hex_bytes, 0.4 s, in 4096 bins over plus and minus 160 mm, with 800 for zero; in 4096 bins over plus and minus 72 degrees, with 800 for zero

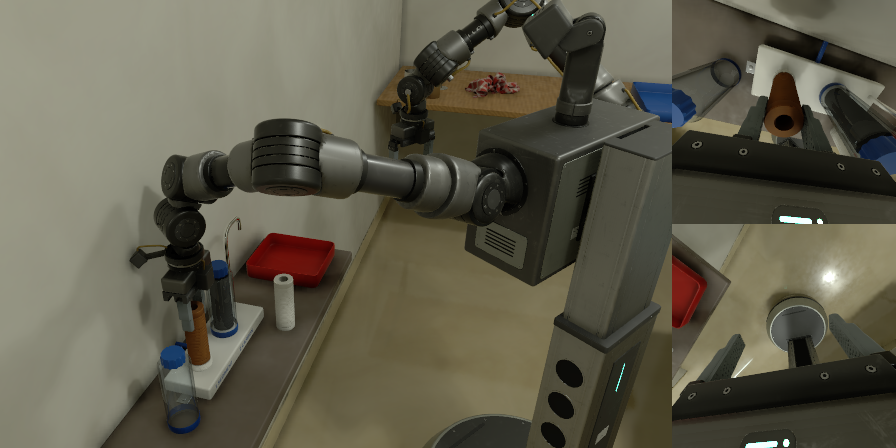R 194 621 1408, 0 100 0, 79 0 62, 110. L -270 705 893, 0 100 0, 22 0 98, 42. Base. Camera 854, 0 49 87, 100 0 0

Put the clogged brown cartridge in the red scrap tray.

8008008008008008000007EE81160B800800800A8F800800800
